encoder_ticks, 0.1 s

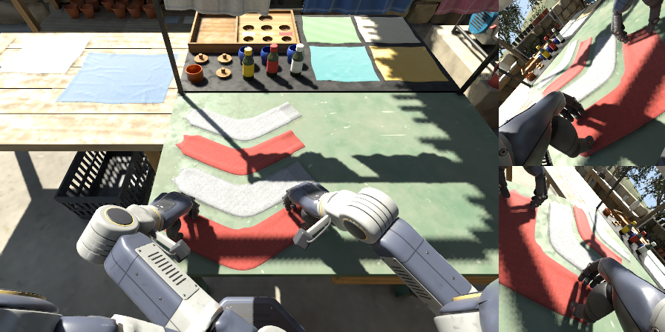R joints 87 36 -116 127 25 -70 14, 356 -121 826, 0 0 -100, 86 50 0, 42, tips 15 18 124, 21 75 125, 4 76 125, -12 76 122, -27 78 110. L joints -91 49 125 132 -3 -86 -74, 333 154 826, 0 0 -100, -91 40 0, 42, tips 15 -18 124, 21 -75 126, 4 -76 125, -12 -76 122, -27 -78 109. Torso joints 551. Base. Head 0 55. Camera 104 -1 1401, 57 0 -82, 0 -100 0
3042,2462,727,3495,2328,1247,2213,42,15,18,124,21,75,125,4,76,125,-12,76,122,-27,78,110,1011,2609,3476,3551,2018,1066,1201,42,15,-18,124,21,-75,126,4,-76,125,-12,-76,122,-27,-78,109,551,0,0,2048,2048,2672

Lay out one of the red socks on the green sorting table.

3054,2465,706,3486,2320,1266,2214,42,15,18,124,21,75,124,4,76,125,-12,76,122,-27,78,110,1009,2614,3494,3540,2027,1082,1188,42,15,-18,124,21,-75,126,4,-76,125,-12,-77,122,-27,-78,110,551,0,0,2048,2048,2672
